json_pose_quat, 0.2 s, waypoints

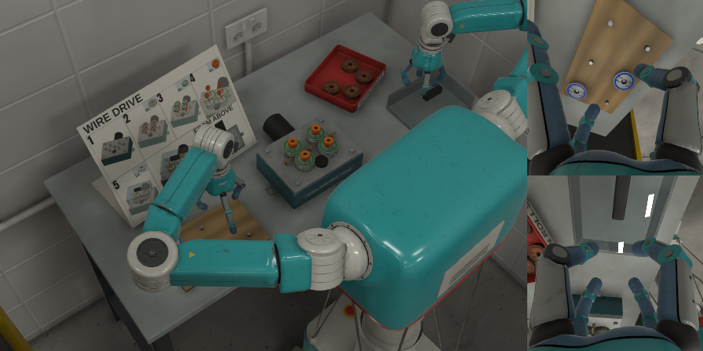R 321 -372 149, 0 0 -100, -72 69 0, 52, tips 0 -33 123, 33 0 123, 0 33 123, -33 0 123. L 378 272 149, 1 0 -100, -33 -94 0, 60, tips 0 36 123, 90 0 114, 0 -37 123, -96 0 109. Base. Camera -376 769 1453, 46 -38 -80, -66 -76 -1
{"right": {"position": [0.321, -0.372, 0.149], "rotation": [0.003, -0.394, 0.919, 0.000], "gripper": 0.052, "thumb": [0.000, -0.033, 0.123], "index": [0.033, 0.000, 0.123], "middle": [0.000, 0.033, 0.123], "ring": [-0.033, 0.000, 0.123]}, "left": {"position": [0.378, 0.272, 0.149], "rotation": [0.000, 0.986, -0.167, 0.005], "gripper": 0.060, "thumb": [0.000, 0.036, 0.123], "index": [0.090, 0.000, 0.114], "middle": [0.000, -0.037, 0.123], "ring": [-0.096, 0.000, 0.109]}, "base": [0.000, 0.000, 0.000]}

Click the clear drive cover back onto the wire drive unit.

{"right": {"position": [0.317, -0.417, 0.142], "rotation": [0.004, -0.374, 0.927, -0.002], "thumb": [0.000, -0.033, 0.124], "ring": [-0.034, 0.000, 0.123]}, "left": {"thumb": [0.000, 0.036, 0.122], "index": [0.095, 0.000, 0.110], "middle": [0.000, -0.036, 0.123]}}
